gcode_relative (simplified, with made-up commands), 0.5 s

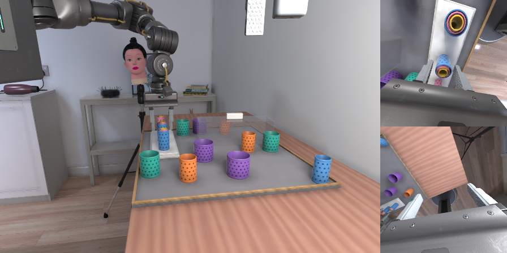R 574 -136 1134, 0 0 -100, 0 -100 0, 110. L 368 408 874, 0 0 -100, -98 -22 0, 50. Camera 517 -375 1094, -6 96 -27, 100 6 -1

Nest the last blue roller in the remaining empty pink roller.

T2 G91 G1 X5.0 Y-3.2 Z32.2 A-0.4 B-0.3 C0.5 S50.2
